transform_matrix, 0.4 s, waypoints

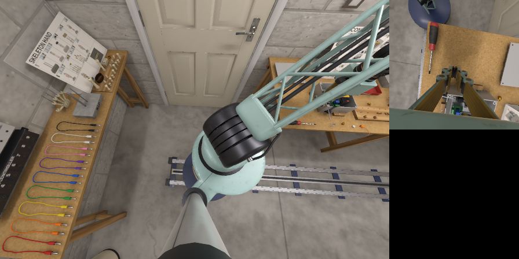R -173 -656 908, 6 5 -100, 68 -73 0, 12. Base. Head -45 69. Camera 20 170 1628, 26 -26 -93, -71 -71 0
matrix: 0.728 0.683 0.059 -0.173 0.681 -0.730 0.052 -0.656 0.078 0.002 -0.997 0.908; gripper: 0.012
base: 0.000 0.000 0.000
head: -0.787 1.199

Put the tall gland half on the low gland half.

matrix: 0.733 0.677 0.065 -0.236 0.674 -0.736 0.056 -0.706 0.086 0.002 -0.996 0.960; gripper: 0.000
